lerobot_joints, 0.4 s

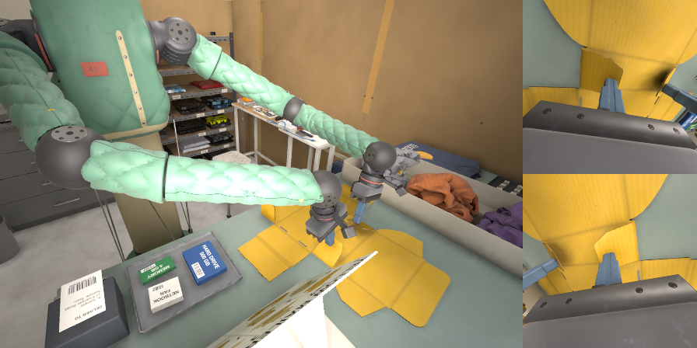R joints 73 -8 -97 57 83 -62 61, 791 365 42, 2 29 -96, 9 -95 -29, 0. L joints 30 53 -31 85 74 -83 20, 776 508 42, 8 -28 -96, 9 -95 29, 0. Torso joints 761. Base. Camera 1095 -71 560, -71 47 -51, 55 83 0
{"right_j1.pos": 72.9, "right_j2.pos": -8.5, "right_j3.pos": -96.8, "right_j4.pos": 57.3, "right_j5.pos": 83.4, "right_j6.pos": -61.7, "right_j7.pos": 61.0, "right_grip.pos": 0, "left_j1.pos": 30.4, "left_j2.pos": 53.3, "left_j3.pos": -31.0, "left_j4.pos": 85.4, "left_j5.pos": 73.9, "left_j6.pos": -83.4, "left_j7.pos": 19.6, "left_grip.pos": 0, "t1.pos": 761.4, "forward.pos": 0.0, "left.pos": 0.0, "turn_left.pos": 0.0}

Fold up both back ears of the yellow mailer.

{"right_j1.pos": 69.7, "right_j2.pos": -8.6, "right_j3.pos": -94.0, "right_j4.pos": 54.3, "right_j5.pos": 86.3, "right_j6.pos": -59.8, "right_j7.pos": 55.1, "right_grip.pos": 0, "left_j1.pos": 30.2, "left_j2.pos": 51.3, "left_j3.pos": -30.4, "left_j4.pos": 81.5, "left_j5.pos": 78.1, "left_j6.pos": -84.1, "left_j7.pos": 16.0, "left_grip.pos": 0, "t1.pos": 761.4, "forward.pos": 0.0, "left.pos": 0.0, "turn_left.pos": 0.0}
